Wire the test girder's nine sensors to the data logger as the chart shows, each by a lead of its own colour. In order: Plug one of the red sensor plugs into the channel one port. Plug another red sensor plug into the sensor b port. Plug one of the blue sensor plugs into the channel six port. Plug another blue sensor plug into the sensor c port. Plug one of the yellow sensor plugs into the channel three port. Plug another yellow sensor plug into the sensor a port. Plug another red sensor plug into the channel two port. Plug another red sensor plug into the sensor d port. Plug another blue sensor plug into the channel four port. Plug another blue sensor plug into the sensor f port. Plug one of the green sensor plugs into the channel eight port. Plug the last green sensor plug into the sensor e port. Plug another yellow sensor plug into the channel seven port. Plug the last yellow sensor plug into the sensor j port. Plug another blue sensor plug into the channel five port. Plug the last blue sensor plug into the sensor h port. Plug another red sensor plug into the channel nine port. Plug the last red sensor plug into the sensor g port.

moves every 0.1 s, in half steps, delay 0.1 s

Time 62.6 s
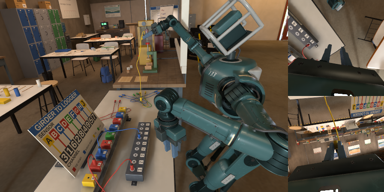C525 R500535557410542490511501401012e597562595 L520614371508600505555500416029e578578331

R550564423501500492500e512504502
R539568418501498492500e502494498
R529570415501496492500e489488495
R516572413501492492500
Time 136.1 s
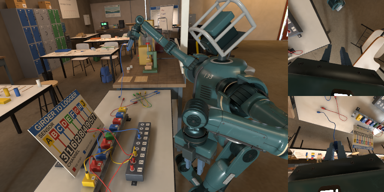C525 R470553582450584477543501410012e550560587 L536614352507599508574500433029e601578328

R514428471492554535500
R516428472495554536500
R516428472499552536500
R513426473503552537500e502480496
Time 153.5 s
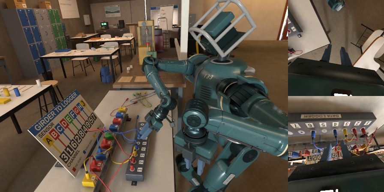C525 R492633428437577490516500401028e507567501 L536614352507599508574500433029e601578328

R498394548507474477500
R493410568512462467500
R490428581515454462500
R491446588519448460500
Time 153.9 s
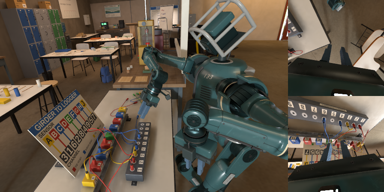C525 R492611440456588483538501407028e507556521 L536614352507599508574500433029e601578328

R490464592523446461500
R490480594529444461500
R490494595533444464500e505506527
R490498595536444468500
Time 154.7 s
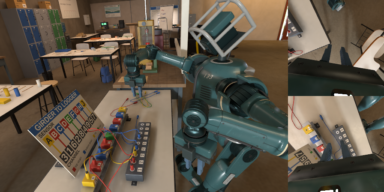C525 R487605480506598519594500467028e511556540 L536614352507599508574500433029e601578328

R490568579541452491500e503486492
R489588571537460497500e493516495
R491602559530466500500e486536498
R493608552526470501500e484544498
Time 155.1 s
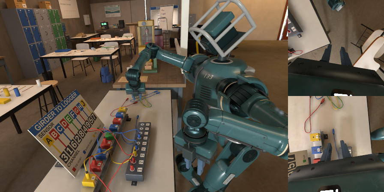C525 R485618496501589546600500498028e511553539 L536614352507599508574500433029e601578328

R494612546522472503500e483548492
R495608538516478502500e483558492
R497590526510488501500e486556496
R498566514
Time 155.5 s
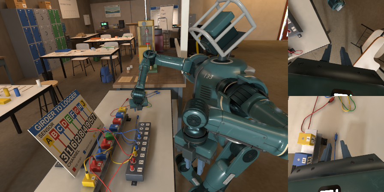C525 R484645507489579560598499519028e508565538 L536614352507599508574500433029e601578328

R499536506
R500514502
hold
R500500500
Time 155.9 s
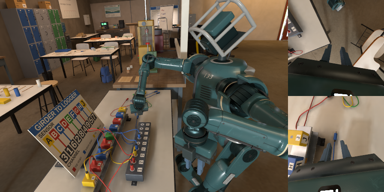C525 R483652508488579560598500519028e506571538 L536614352507599508574500433029e601578328

hold
hold
R500500500
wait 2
R499506508
R496514518
R492526533
R489534543500502500500
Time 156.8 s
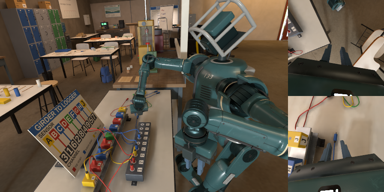C525 R483653510488579560598500519028e507571539 L536614352507599508574500433029e601578328

R489538539
R493536527
R496530516e502526512
R497520508e503526510
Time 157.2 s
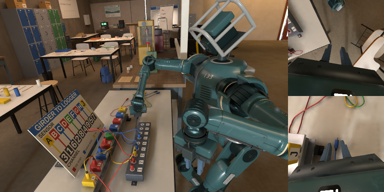C525 R481661518489579560598500518028e507576543 L536614352507599508574500433029e601578328

R500512502e501518506
Re500506500
hold
hold
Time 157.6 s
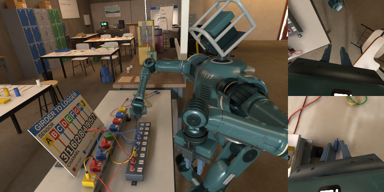C525 R480664518489579560598500518028e508579544 L536614352507599508574500433029e601578328

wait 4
R500502500
hold
R500502498500502500500
hold
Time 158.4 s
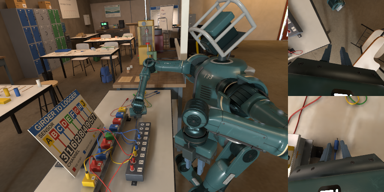C525 R480664518489579561598500518028e508579544 L536614352507599508574500433029e601578328

hold
R500502500500498500472
hold
hold
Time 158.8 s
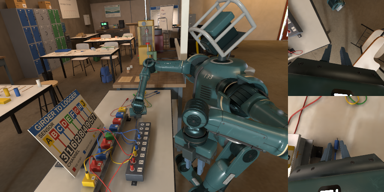C525 R480664518488579561598500518021e508579544 L536614352507599508574500433029e601578328

hold
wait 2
R502500500
R503484494
R502462486498502500500
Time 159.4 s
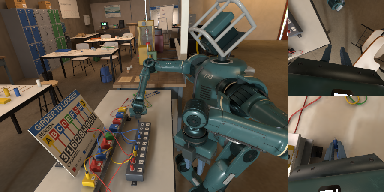C525 R480664518488579561598500518012e508579544 L536614352507599508574500433029e601578328

R500432472496504500500
R497408461492508499500
R488406448478520497500
R479416441464532497500e507464507
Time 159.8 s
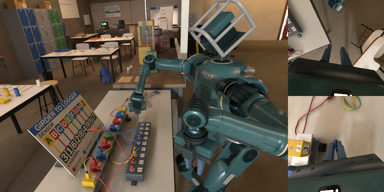C525 R480650513491581558599500515012e508573544 L536614352507599508574500433029e601578328

R469434440454540498500
R465450439449544504500
R463458439446546509500
R461458439448546514500
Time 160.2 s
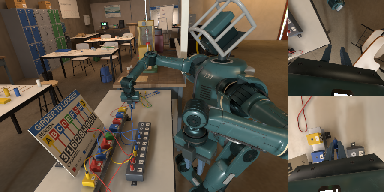C525 R475635499504595529599500487012e510568547 L536614352507599508574500433029e601578328

R461458439449546518500
R462458437449546522500e514500530
R462458437450546528500e515496528
R460456436454546532500
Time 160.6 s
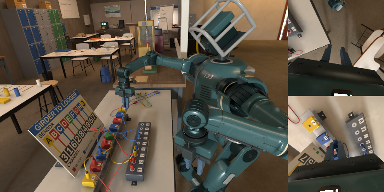C525 R466625485494599490588500453012e512569553 L536614352507599508574500433029e601578328

R460456436459546535500
R458458436463546540500
R458462436464546544500
R459476438468544544500
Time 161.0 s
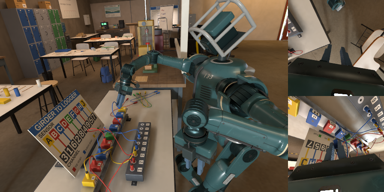C525 R457616471461586468566501424012e514568556 L536614352507599508574500433029e601578328

R466522447475538539500
R475566459484528532500
R487582476492516519500e482552469
R497572494497506508500
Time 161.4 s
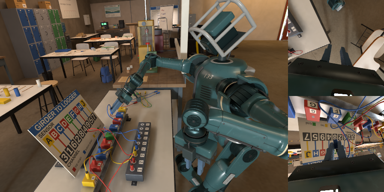C525 R450617461433567468543500410012e510574549 L536614352507599508574500433029e601578328

R502546500
R502524502
hold
hold
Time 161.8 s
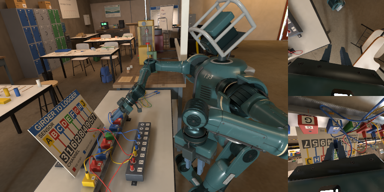C525 R449630459428562469539500408012e509580547 L536614352507599508574500433029e601578328

hold
R500500500
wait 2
R500512498
R500522498
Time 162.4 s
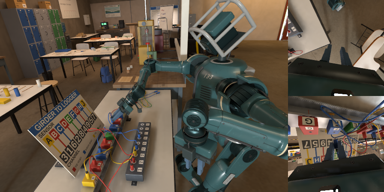C525 R449630459428562469539500408012e509580547 L536614352507599508574500433029e601578328

R500520498
R500514500
R500514500
R502518500
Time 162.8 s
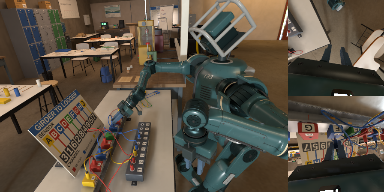C525 R449634459428562469539500408012e509583547 L536614352507599508574500433029e601578328

R502520500
R502522502
R502522502
hold
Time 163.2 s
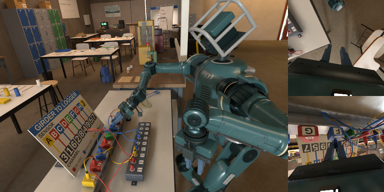C525 R449636459426560469539500408012e509585547 L536614352507599508574500433029e601578328

hold
R502526502
R502532502
R502532502
R504530502
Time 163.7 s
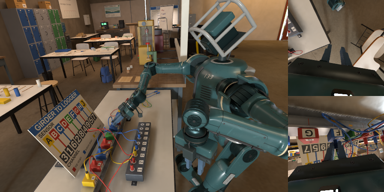C525 R449637459426560469539500408012e509586547 L536614352507599508574500433029e601578328

hold
hold
R502518500e497492494
R500508500
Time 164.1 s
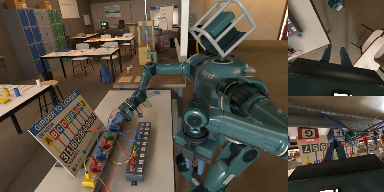C525 R449637459426559468539500408012e509586547 L536614352507599508574500433029e601578328

R498502500
R500498500
R500496500
hold
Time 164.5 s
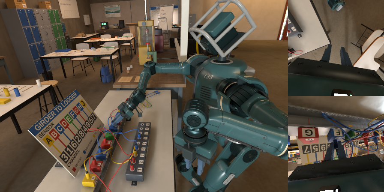C525 R449637459428562469539500408012e508584546 L536614352507599508574500433029e601578328

hold
R500496500500500500516
hold
hold
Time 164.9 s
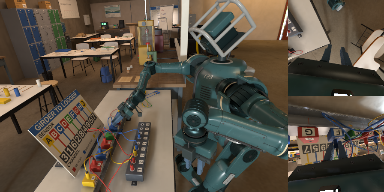C525 R449636458428562469539500408019e508584546 L536614352507599508574500433029e601578328

hold
hold
hold
R506494503
R517482508
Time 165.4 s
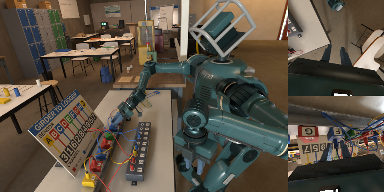C525 R449636459428562469539500408028e508584546 L536614352507599508574500433029e601578328

R529454512
R540424517
R538406515e515446528
R523402511500500500500e514442520
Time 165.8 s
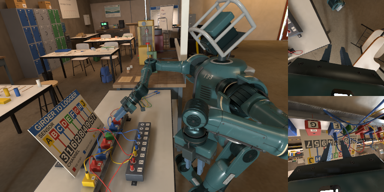C525 R455626461428562469539500408028e510579551 L536614352507599508574500433029e601578328

R508418503e509452507
R502454500
R500480500
hold
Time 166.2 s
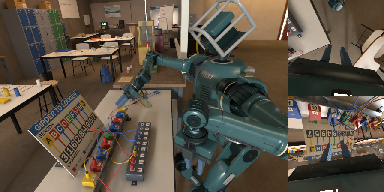C525 R459610463428562469539500408028e513569554 L536614352507599508574500433029e601578328

hold
hold
R500500500 B498498495
B493492482
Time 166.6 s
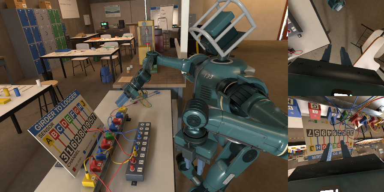C525 R459609463428562469539500408028e513569554 L536614352507599508574500433029e601578328

B487484464
B481477449
B478473441
B478473442
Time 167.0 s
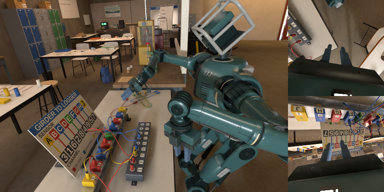C525 R465609489424562478528500404028e526569569 L528614369508599507566500425029e592578335

B481477450
B486484463
B493493481
hold
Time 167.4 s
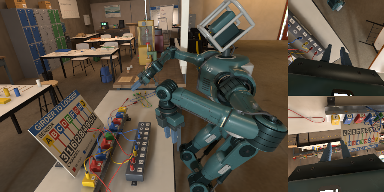C525 R476609516422562488515500401028e551569590 L523613390509599505555500417029e580578349

hold
hold
hold
hold
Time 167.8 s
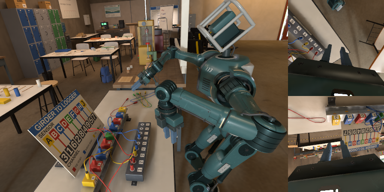C525 R476609516422562489514500401028e552569591 L522614390509599506555500416029e579578349

hold
R502506514501492494500
R504512530504480485500
R507520552507468475500e541486537
